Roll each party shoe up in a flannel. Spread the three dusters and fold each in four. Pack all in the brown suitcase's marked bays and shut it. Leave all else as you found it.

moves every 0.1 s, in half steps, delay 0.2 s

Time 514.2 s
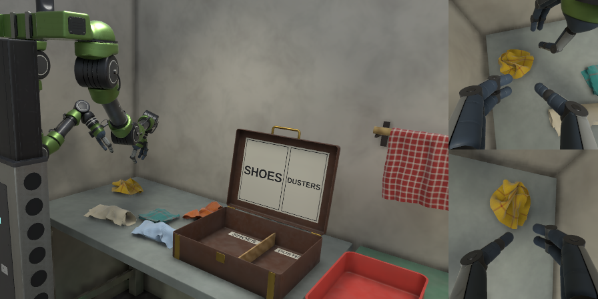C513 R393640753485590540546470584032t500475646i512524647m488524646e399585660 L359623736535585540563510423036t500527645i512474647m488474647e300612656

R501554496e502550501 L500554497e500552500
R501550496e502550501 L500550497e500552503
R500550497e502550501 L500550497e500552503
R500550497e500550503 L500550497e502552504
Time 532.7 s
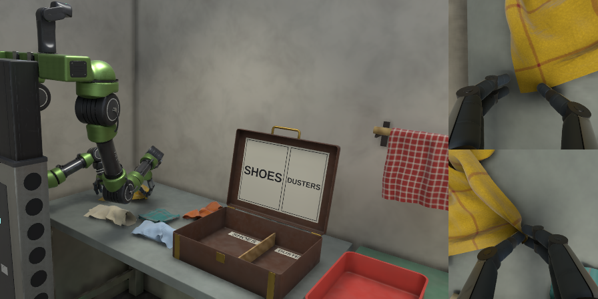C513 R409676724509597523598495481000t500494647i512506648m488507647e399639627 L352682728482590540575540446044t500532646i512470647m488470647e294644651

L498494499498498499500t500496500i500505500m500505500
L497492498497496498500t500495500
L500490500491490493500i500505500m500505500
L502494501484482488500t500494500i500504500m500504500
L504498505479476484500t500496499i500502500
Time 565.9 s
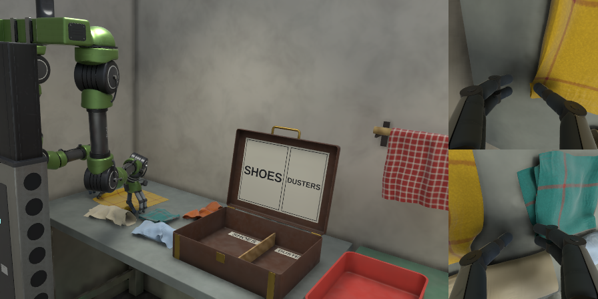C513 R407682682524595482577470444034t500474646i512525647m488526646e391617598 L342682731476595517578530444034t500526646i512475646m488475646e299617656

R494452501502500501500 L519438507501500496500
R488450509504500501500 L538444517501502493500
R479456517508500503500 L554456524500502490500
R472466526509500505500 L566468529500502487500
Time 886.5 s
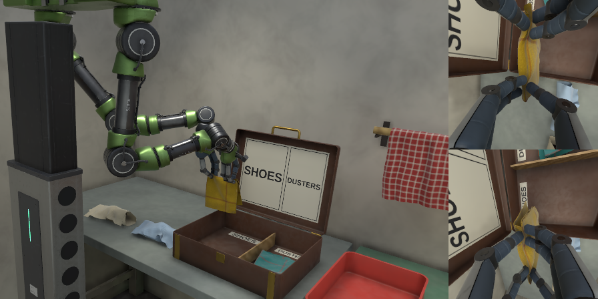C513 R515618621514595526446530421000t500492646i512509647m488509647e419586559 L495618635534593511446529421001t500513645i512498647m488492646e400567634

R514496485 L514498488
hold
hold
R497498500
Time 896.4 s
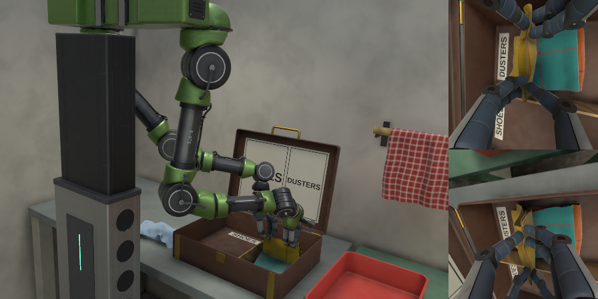C513 R570661572516596525444529423000t500492646i512509647m488509647e470601519 L551661586536593509444529422001t500513645i512498647m488492646e458580591

R480522474 L480522474498500499500
R481522475 L478520476
R482520478 L480520477
R485516481 L483516482
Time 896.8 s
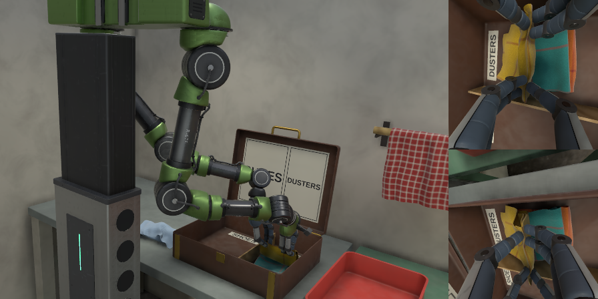C513 R567665567515596525443529423000t500492646i512509647m488509647e466600519 L547665581536593509444529422001t500513645i512498647m488492646e455582589

L490510490
L494504495
hold
hold
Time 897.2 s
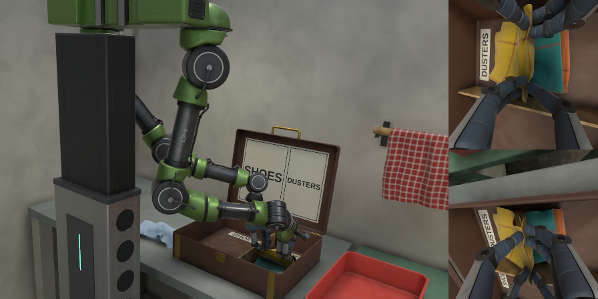C513 R565668564515596524444529423000t500492646i512509647m488509647e464600519 L545668578536593509444529422001t500513645i512498647m488492646e453584588

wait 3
R498498499
hold
hold
R497500498 L496500499
R495504494498498499500 L494502495
R493508492 L492504494
R492510491 L492506491
R492508491 L492508491
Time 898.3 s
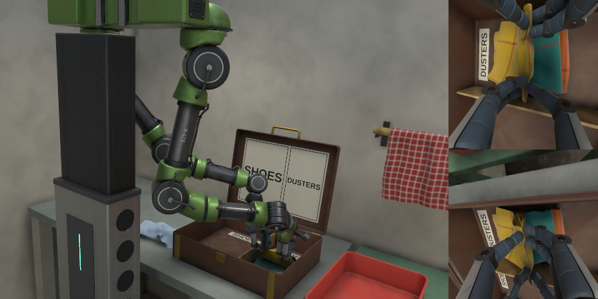C513 R565669563515596524444529422000t500492646i512509647m488509647e464600519 L545669578536593508444529422001t500513645i512498647m488492646e453584588

R492508491 L490508490
R492508491501500498500 L489508491
R492508491 L489508491503500500500
R492508491 L491508493
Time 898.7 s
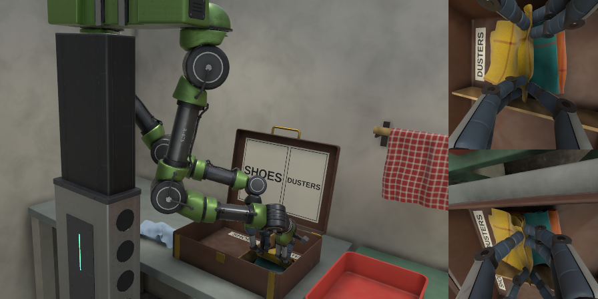C513 R564670562515596524444528422000t500492646i512509647m488509647e463599520 L544670576536593509444529422001t500513645i512498647m488492646e453584587

R492508491 L492508491
R492508491 L492508491
R493508489 L492508491
R493508489 L492508491
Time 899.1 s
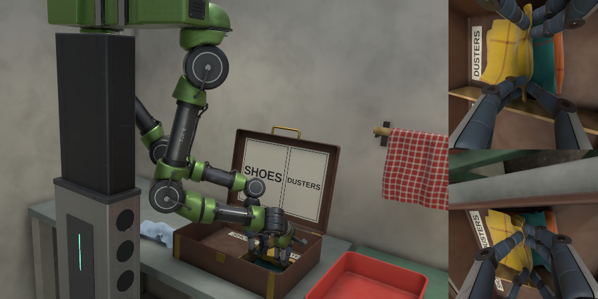C513 R562672560516596525444529422000t500492646i512509647m488509647e462599520 L543672575536593510444530423001t500513645i512498647m488492646e452585587

R492508491 L490508490
R492508491501500498500 L490506490
R490508490 L489506491
R491508488 L489506491
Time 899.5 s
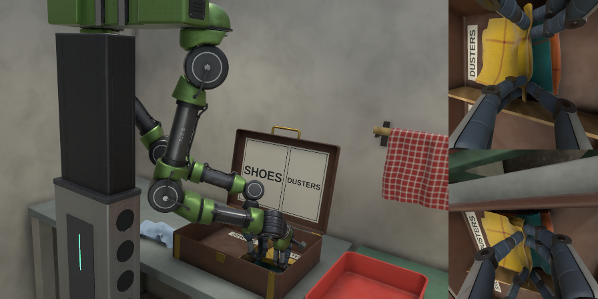C513 R561674559516596525445529422000t500492646i512509647m488509647e461599521 L542674573536593510444530423001t500513645i512498647m488492646e451585586

R490508490 L490508490501500498500
R493506489 L490508490
R492506491 L492508491
R495504494 L492504494
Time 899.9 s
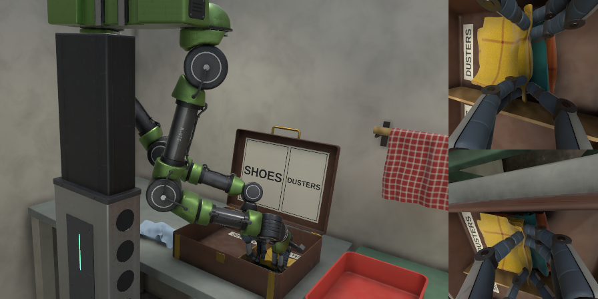C513 R560675557516595525445530422000t500492646i512509647m488509647e460599521 L541675572536593510444530423001t500513645i512498647m488492646e450586585

hold
hold
L497498500
hold
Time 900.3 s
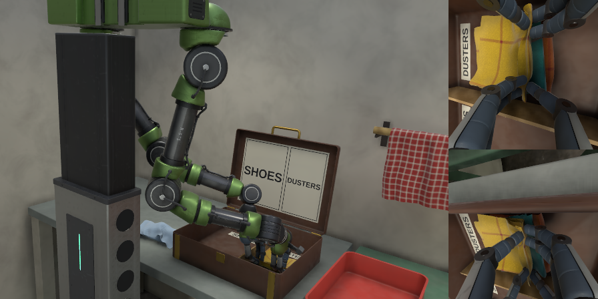C513 R560676556516595525445530422000t500492646i512509647m488509647e460599522 L540676571536593510444530423001t500513645i512498647m488492646e450586585

Li500511494
R497498498t500507496i500495497m500494497 Lt500492496i500504497m500503498
Rt500494499i500505499m500505499 L496498499t500502499i500490499m500494500
R496498495t500486500i500512500m500512500 L495498496t500509500i500482499m500487500
R496498495t500484500i500513500m500514500 L494496495t500511501i500481500m500487501
R495496494 L495494494m500490500
R493494492t500495500i500505500m500505500 L493494492i500493500
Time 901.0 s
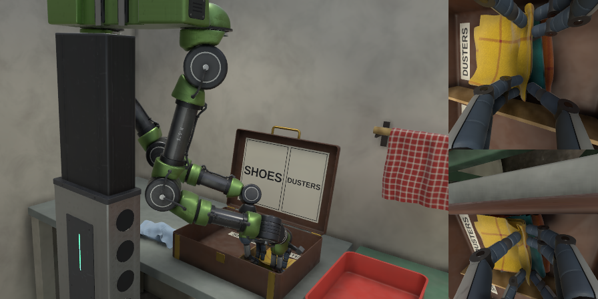C513 R560676556516595525445530422013t500485645i512515646m488515647e460599522 L540676570536593510444530423014t500517645i512488646m488485646e449586585

R495492491 L493494492t500501500i500498500
R495492491 L493492492
R496492492 L493492492
R495492491 L492492494
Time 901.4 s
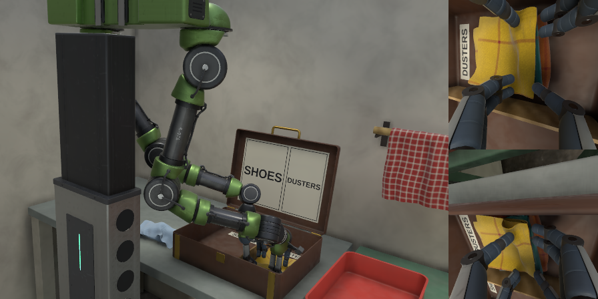C513 R559676554516595525445530422029t500476645i512522647m488522647e459598523 L539675569536593510444530423029t500523646i512478646m488478646e448587584

R495492491 L492492494
R495492491 L492492494
L494494495
hold
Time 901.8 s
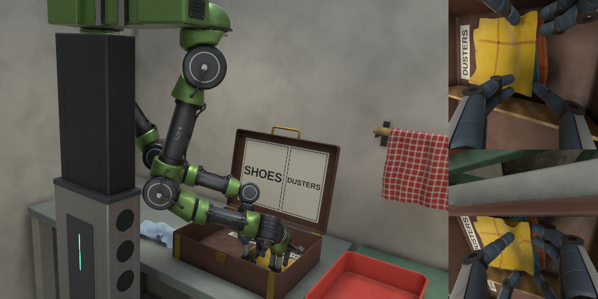C513 R559674553516595525445530422028t500477645i512522647m488522647e458598523 L538674568536593510444530423029t500523646i512477647m488478646e447588584

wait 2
R497494500 L498494499
R497482500e500484500 L498482499e500484500
R496464499e499466502 L497464500e500466500
R498446499e499452502 L497446500e497452500
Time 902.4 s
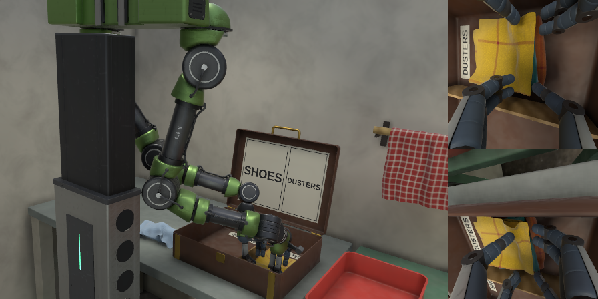C513 R558674552516595525445530422028t500477645i512522647m488522647e458598524 L538674568536593510444530423029t500523646i512477647m488478646e446588584

R498436499e499448502 L497438500e497450500
R498438499e499448502 L497440500e497450500
R497442500e499448502 L497442500e500450500
R497448500e502448501 L496448499e500448500
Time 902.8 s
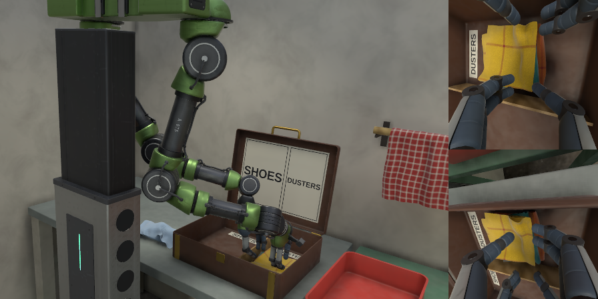C513 R558666552516595525445530422028t500477645i512522647m488522647e457591524 L538666568536593510444530423029t500523646i512477647m488478646e445582584

R497454500e502448501 L497452498e503446500
R497464500e504452501 L497464498e506448499
hold
hold
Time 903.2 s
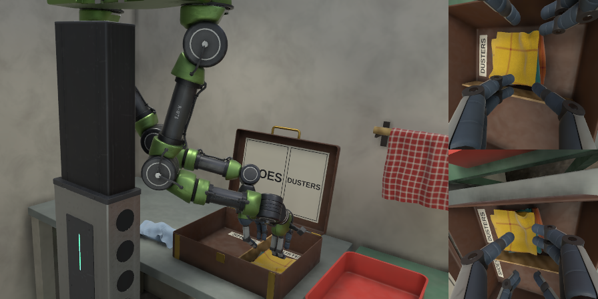C513 R558657552516595525445530422028t500477645i512522647m488522647e457582524 L538657568536593510444530423029t500523646i512477647m488478646e445573584

L497498500
hold
hold
hold
